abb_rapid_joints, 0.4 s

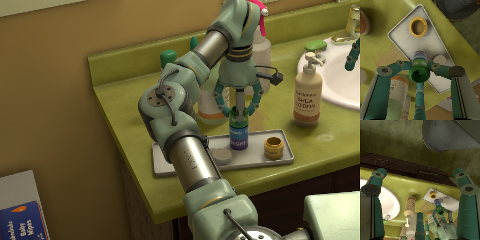R joints 124 23 -88 90 -107 132 112, 443 -93 255, 0 0 -100, 0 100 0, 142, tips 0 -82 147, 71 41 147, -71 41 147. L joints 96 20 -77 63 -142 135 169, 612 158 93, 0 0 -100, -100 7 0, 36, tips 0 25 146, 23 -13 146, -23 -13 146. Torso joints 247. Base. Camera -518 310 853, 83 -1 -56, -6 -100 -6
T_ROB_R: MoveAbsJ [124.2,23.5,-88.0,89.5,-106.6,132.3,112.5], vmax, fine, tool0;
T_ROB_R: g_MoveTo 142.1;
T_ROB_R: Set_thumb [0.0,-81.8,146.7];
T_ROB_R: Set_index [70.7,40.8,146.7];
T_ROB_R: Set_middle [-70.7,40.8,146.7];
T_ROB_L: MoveAbsJ [96.0,20.4,-76.8,62.7,-142.3,134.5,168.6], vmax, fine, tool0;
T_ROB_L: g_MoveTo 35.9;
T_ROB_L: Set_thumb [0.0,24.8,145.7];
T_ROB_L: Set_index [23.0,-13.4,145.5];
T_ROB_L: Set_middle [-22.7,-13.3,146.0];
Set_torso [246.7];
Set_base [0.0,0.0,0.0];

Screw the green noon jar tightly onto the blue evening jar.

T_ROB_R: MoveAbsJ [124.1,23.4,-88.1,89.4,-106.6,132.3,112.3], vmax, fine, tool0;
T_ROB_L: MoveAbsJ [98.7,21.3,-83.8,63.2,-132.3,127.2,125.3], vmax, fine, tool0;
T_ROB_L: g_MoveTo 20.8;
T_ROB_L: Set_thumb [0.0,2.7,134.7];
T_ROB_L: Set_index [-4.9,3.5,128.6];
T_ROB_L: Set_middle [6.4,3.5,129.0];
Set_base [0.2,0.0,0.0];
